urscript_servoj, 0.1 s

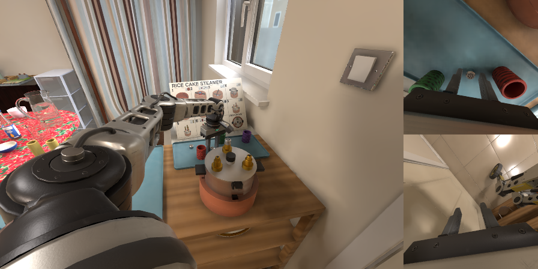R joints 83 117 -72 133 -80 96 -25, 210 -431 194, 0 0 -100, -66 75 0, 44. L joints 77 57 -93 44 -85 75 74, 487 548 26, 0 0 -100, -100 3 0, 38. Torso joints 376. Base. Head 55 33. Camera 91 73 490, 48 69 -54, 82 -57 0
servoj([1.4416, 2.0495, -1.2626, 2.3235, -1.3924, 1.6741, -0.4288]) # right
rq_move(153) # right
servoj([1.3371, 1.0022, -1.6194, 0.7711, -1.4847, 1.3137, 1.2975]) # left
rq_move(166) # left
set_torso([0.376])
set_base([0.000, 0.000, 0.0000])
set_head([0.9594, 0.5680])

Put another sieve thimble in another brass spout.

servoj([1.3213, 0.9946, -1.6181, 0.7595, -1.4812, 1.2986, 1.2922]) # left
set_base([0.000, 0.000, -0.0001])
